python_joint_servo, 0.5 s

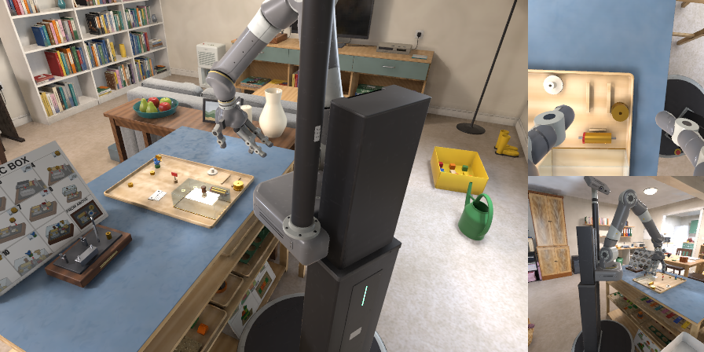R joints 27 15 44 126 -46 54 171, 484 43 971, 8 -19 -98, -84 -55 3, 95, tips 0 -61 176, 30 124 158, 0 58 178, -30 124 158. Torso joints 746. Base. Camera -539 561 1566, 72 -45 -54, -53 -85 0
arm.servo_j([0.463, 0.267, 0.764, 2.196, -0.807, 0.936, 2.993])
arm.gripper.move(0.095)
arm.move_thumb(0.000, -0.061, 0.176)
arm.move_index(0.030, 0.124, 0.158)
arm.move_middle(0.000, 0.058, 0.178)
arm.move_ring(-0.030, 0.124, 0.158)
torso.move(0.746)
base.move(0.000, 0.000, 0.000)

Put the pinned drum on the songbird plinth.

arm.servo_j([0.067, 0.297, 0.454, 2.187, -0.632, 0.844, 3.003])
arm.move_index(0.030, 0.125, 0.157)
arm.move_ring(-0.030, 0.125, 0.157)
